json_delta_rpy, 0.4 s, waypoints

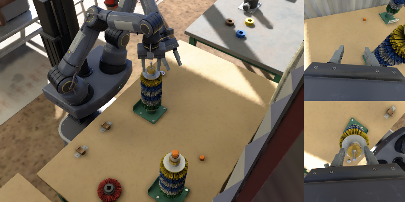R 438 0 1025, 0 0 -100, -78 -62 0, 52. L 466 142 946, 71 -32 -62, -40 -92 0, 55. Base. Camera 971 -731 1894, -37 52 -77, 81 59 0

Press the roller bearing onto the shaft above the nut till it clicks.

{"right": {"position": {"x": -0.7, "y": 0.2, "z": 31.0}, "rotation": {"roll": -0.1, "pitch": 0.1, "yaw": 33.3}}, "left": {"position": {"x": -47.2, "y": 36.9, "z": -53.3}, "rotation": {"roll": -0.1, "pitch": 0.1, "yaw": -4.5}, "grip": 0.45}}
